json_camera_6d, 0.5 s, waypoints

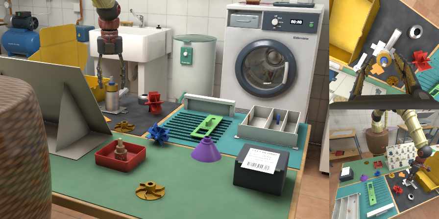R -205 -102 1380, -1 93 36, 99 -3 12, 66. Base. Camera 491, 2 -94 -34
{"arm": {"position": [-0.205, -0.102, 1.380], "rotation": [-0.120, -0.356, 0.927, 0.993, -0.032, 0.116], "gripper": 0.066}, "base": [0.000, 0.000, 0.000]}

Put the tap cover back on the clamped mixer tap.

{"arm": {"position": [-0.200, -0.163, 1.360], "rotation": [-0.320, -0.347, 0.882, 0.948, -0.112, 0.299], "gripper": 0.066}, "base": [0.000, 0.000, 0.000]}
